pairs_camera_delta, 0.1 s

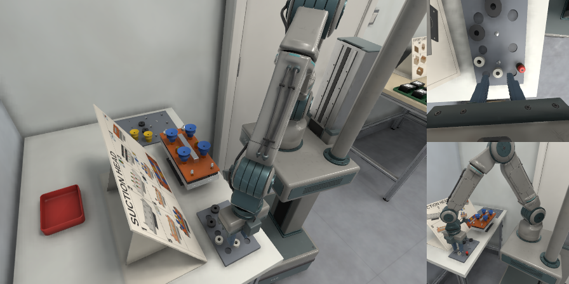R 63 240 614, -7 77 63, 87 -26 42, 33. Base. Camera 621, 7 -77 -63

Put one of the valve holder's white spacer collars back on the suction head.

position x=-1 y=+3 z=+3 | base forward=+0 left=+0 turn_left=+0.0
